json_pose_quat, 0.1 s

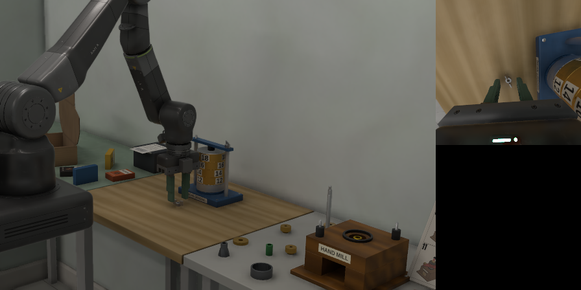R 518 -4 29, 0 0 -100, 100 -8 0, 35. Base. Camera -674 -1419 658, 66 70 -25, 73 -68 3
{"arm": {"position": [0.518, -0.004, 0.029], "rotation": [0.001, 0.735, 0.678, -0.001], "gripper": 0.035}, "base": [0.000, 0.000, 0.000]}

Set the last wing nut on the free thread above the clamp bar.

{"arm": {"position": [0.518, -0.004, 0.017]}}
